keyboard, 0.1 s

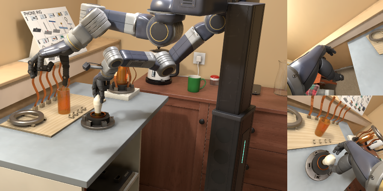R -174 515 1471, -2 100 0, -43 -1 90, 46, tips 15 16 124, 23 77 125, 6 77 125, -10 41 66, -21 39 59. L -283 315 1072, -20 98 2, 97 20 -11, 86, tips 15 3 124, 24 -98 125, 6 -97 125, -10 -40 66, -21 -39 60. Base. Camera 637, 1 32 95, 100 -4 0

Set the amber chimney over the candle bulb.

R> r11 w2 L> x6 thumb 0 -3 1 index 0 1 0
